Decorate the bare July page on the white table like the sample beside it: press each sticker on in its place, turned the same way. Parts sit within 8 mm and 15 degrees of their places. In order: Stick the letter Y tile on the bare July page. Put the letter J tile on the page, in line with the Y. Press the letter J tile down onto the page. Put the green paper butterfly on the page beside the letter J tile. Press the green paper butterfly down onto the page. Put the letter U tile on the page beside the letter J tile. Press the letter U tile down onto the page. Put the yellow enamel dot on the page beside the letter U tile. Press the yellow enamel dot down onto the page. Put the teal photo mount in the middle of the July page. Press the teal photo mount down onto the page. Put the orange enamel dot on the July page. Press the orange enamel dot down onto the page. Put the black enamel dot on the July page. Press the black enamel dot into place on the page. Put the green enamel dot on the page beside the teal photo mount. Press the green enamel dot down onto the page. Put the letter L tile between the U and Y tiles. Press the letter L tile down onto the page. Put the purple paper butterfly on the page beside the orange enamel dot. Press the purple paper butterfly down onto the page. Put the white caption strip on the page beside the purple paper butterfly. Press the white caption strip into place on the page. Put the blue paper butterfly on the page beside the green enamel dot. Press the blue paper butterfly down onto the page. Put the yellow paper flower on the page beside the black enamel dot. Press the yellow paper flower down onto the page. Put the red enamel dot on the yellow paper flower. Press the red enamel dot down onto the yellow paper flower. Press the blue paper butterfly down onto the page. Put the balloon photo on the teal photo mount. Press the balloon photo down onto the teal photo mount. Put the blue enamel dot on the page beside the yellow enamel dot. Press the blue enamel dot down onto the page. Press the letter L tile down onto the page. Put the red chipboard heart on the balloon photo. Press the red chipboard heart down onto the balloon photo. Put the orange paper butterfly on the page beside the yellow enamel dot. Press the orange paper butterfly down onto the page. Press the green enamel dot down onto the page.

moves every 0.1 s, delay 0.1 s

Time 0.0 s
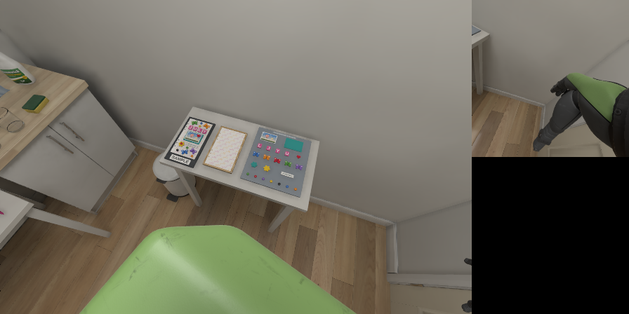C560 R649650243500600500558500582096t515488623i521606624m504606625r487607622e618543182 E535560

hold
Rm500498500
Ri498500500m500481499r500489501
Ri496500500m500456485r500458494
Ri495500500m502446462r502437467
Rm502461457r503452448
Ri498500500m502484471r502481459
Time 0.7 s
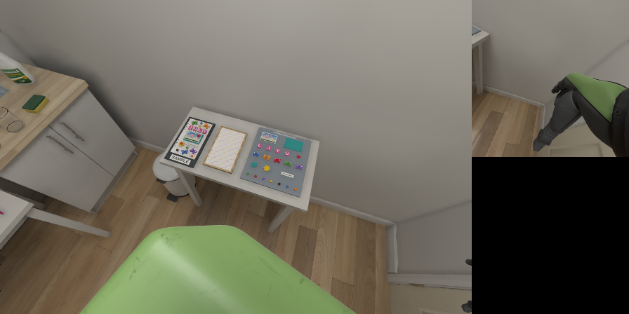C560 R649650243500600500558500582075t515488623i516605624m505551598r489548601e618543182 E535560

Rr501497481
Rm500499494r500499493
Rm500500495r500500495
B500500502
B500500506
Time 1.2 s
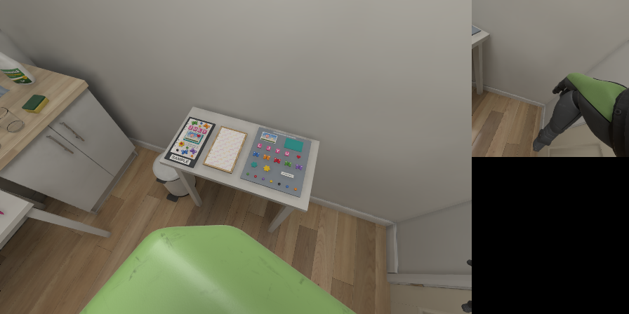C560 R649650243500600500558500582072t515488623i515606624m506543575r490540568e618543182 E535560

B500500513
B500500519
B500500526
R500500501 B500500531
B500500537
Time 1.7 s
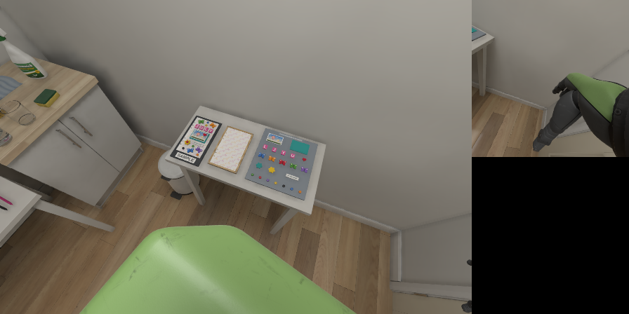C560 R649650243500600500558500582072t515488623i515606624m506543574r490540566e618543182 E535560

R499499501 B500500542
B500500548
B500500553
B500500557
B500500562
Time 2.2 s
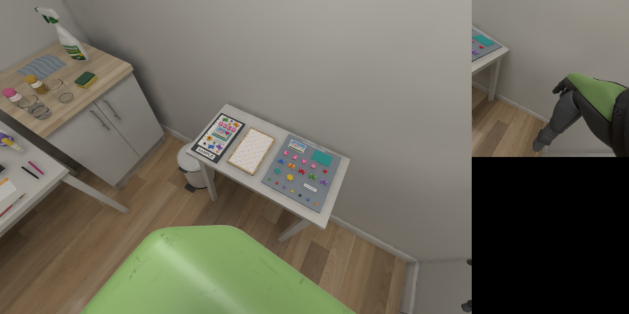C560 R649649243500600500558500582072t515488623i515606624m506543574r490540566e619543185 E535560

R500499501 B500500566
B500500570
B500500573
B500500576
B500500579
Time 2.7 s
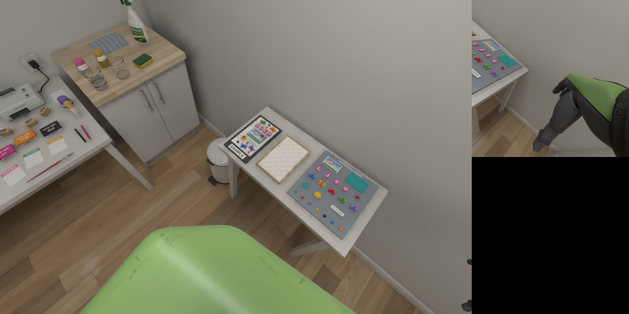C560 R649649243500600500558500582072t515488623i515606624m506543574r490540566e619543186 E535560

B500500581
B500500583
R499500501 B500500584
B500500585
B500500585
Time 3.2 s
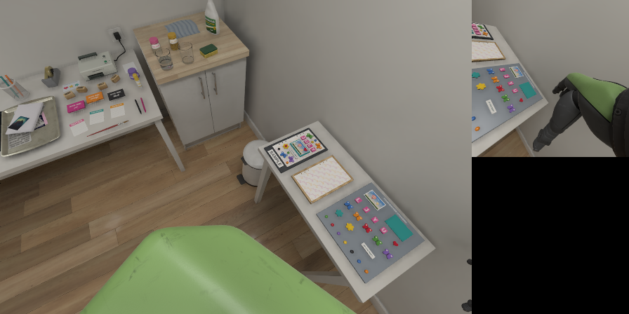C560 R649649243500600500558500582072t515488623i515606624m506543574r490540566e619543187 E535560

B500500585
B500500585
B500500584
B500500582
B500500580
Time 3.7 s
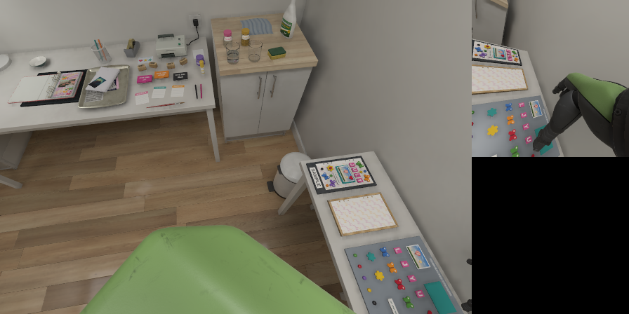C560 R649649243500600500558500582072t515488623i515606624m506543574r490540566e618543183 E535560

B500500578
B500500575
B500500571
B500500567
B500500564
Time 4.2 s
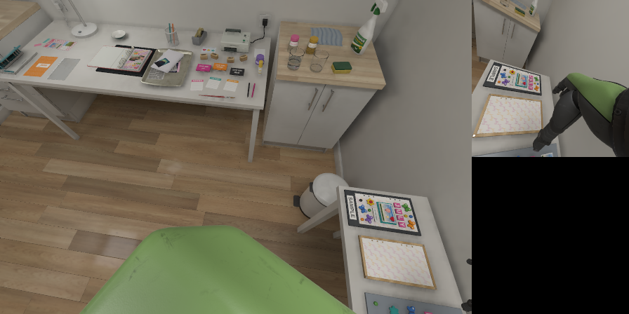C560 R649649243500600500558500582072t515488623i515606624m506543574r490540566e618543183 E535560

B500500560
R500500499 B500500554
B500500549
B500500544
B500500539
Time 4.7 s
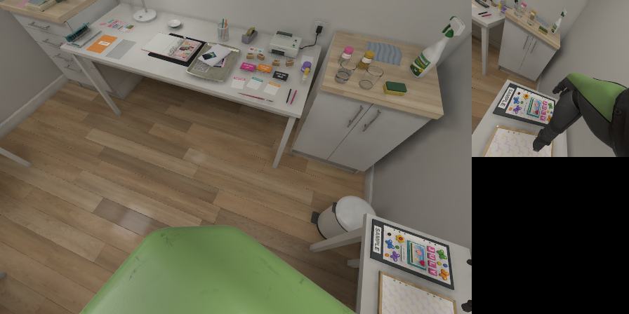C560 R649649243500600500558500582072t515488623i515606624m506543574r490540566e619543184 E535560

B500500533
B500500527
B500500521
R500500499 B500500515
B500500509
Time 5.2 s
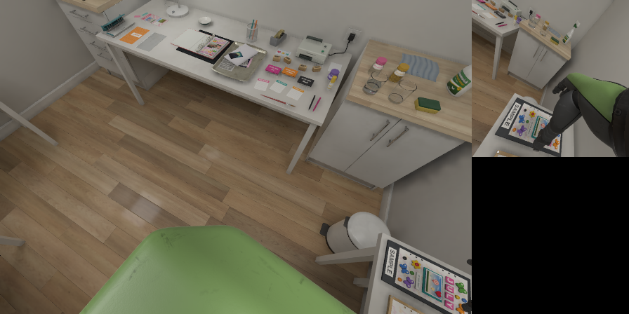C560 R649649243500600500558500582072t515488623i515606624m506543574r490540566e618543183 E535560

R500500499 B501500503
B507500500
B516500499
B526500499
B535500499
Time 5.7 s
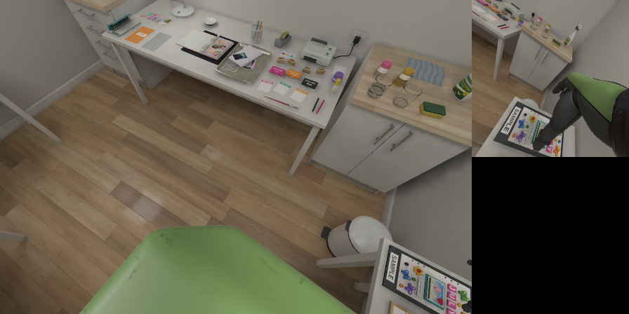C560 R650649243500600500558500582072t515488623i515606624m506543574r490540566e620543185 E535560

B544500500
B552500500
B558500499
B562500499
B565500499
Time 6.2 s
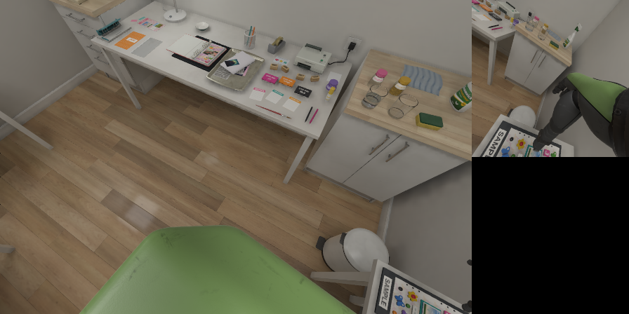C560 R650649243500600500558500582072t515488623i515606624m506543574r490540566e618543182 E535560

B568500500
B568500500
B567500500
B564500499
B560500499
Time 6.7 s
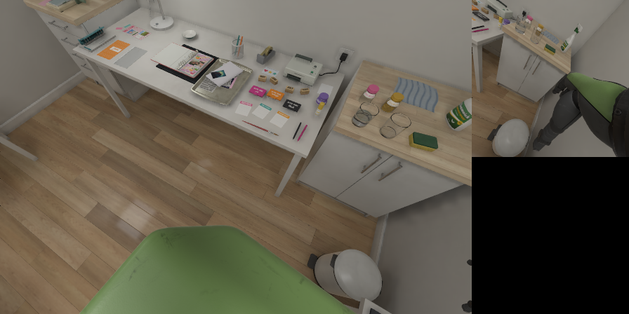C560 R649650243500600500558500582072t515488623i515606624m506543574r490540566e618543182 E535560

B555500499
B549500500
B540500500
B531500500
B522500500
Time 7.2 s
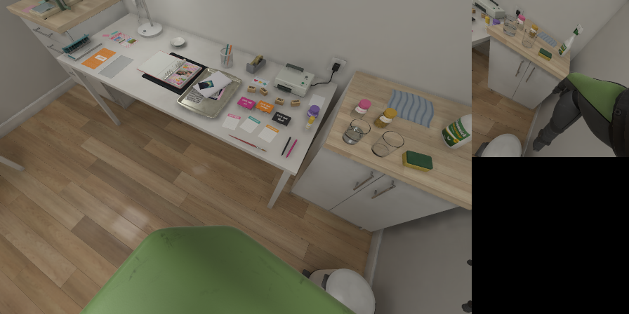C560 R649650242500600500558500582072t515488623i515606624m506543574r490540566e617543181 E535560

B512500500
B504500498
B501500493
B501500484
B502500475
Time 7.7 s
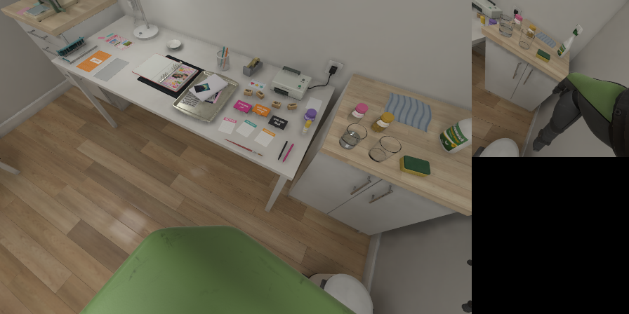C560 R650650243500600500558500582072t515488623i515606624m506543574r490540566e618543182 E535560

B504500467
R500501500 B506500460
R500500499 B506500452
R500500499 B507500445
B507500439
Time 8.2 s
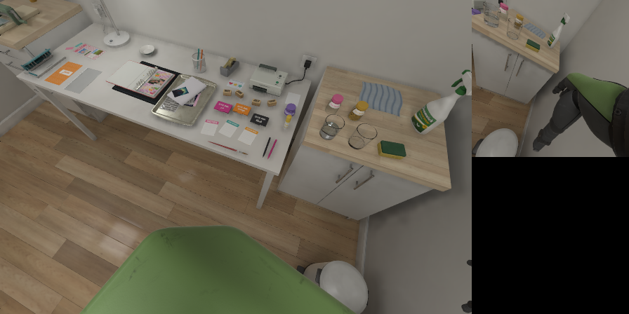C560 R649650242500600500558500582072t515488623i515606624m506543574r490540566e617543179 E535560

R500500499 B508499433
B509499428
B510499425
B509499423
B510499419
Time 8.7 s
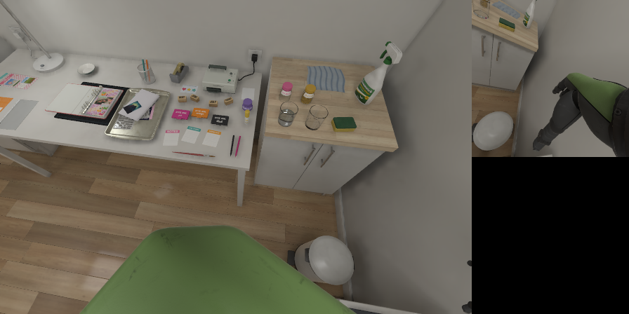C560 R650650242500600500558500582072t515488623i515606624m506543574r490540566e617544178 E535560

B510499418
B510499418
B510499419
B510499420
B509499422
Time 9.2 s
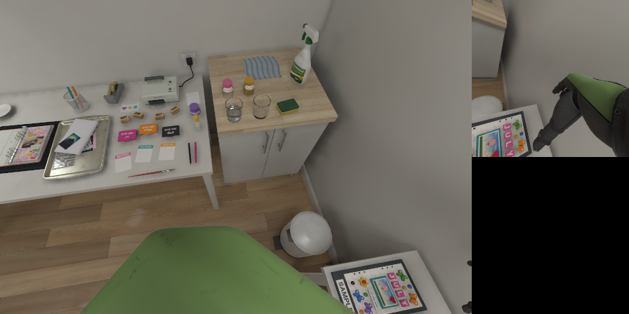C560 R650650242500600500558500582072t515488623i515606624m506543574r490540566e618544182 E535560

B509499426
B509499430
B508499435
B507499441
B506499448
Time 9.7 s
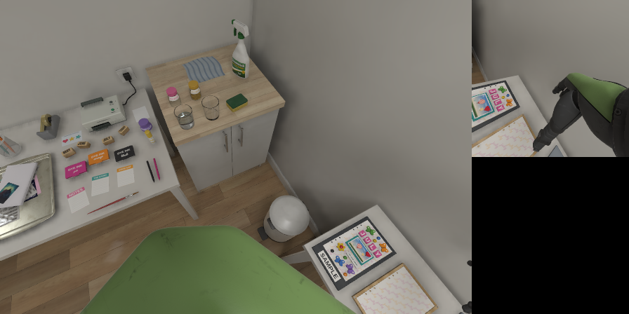C560 R650650242500600500558500582072t515488623i515606624m506543574r490540566e617544179 E535560

B506499454
B505499461
B504499469
R499500501 B502500478
R499499501 B501500486
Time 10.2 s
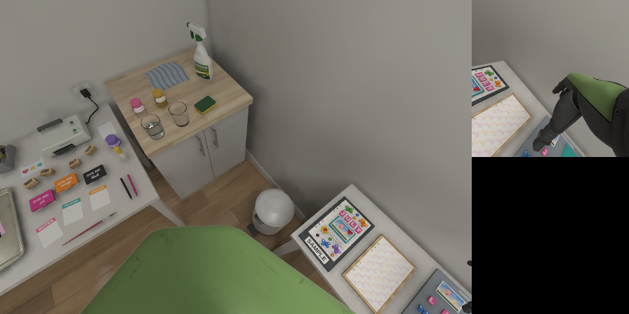C560 R650650242500600500558500582072t515488623i515606624m506543574r490540566e617544181 E535560

R499499502
hold
hold
hold
hold
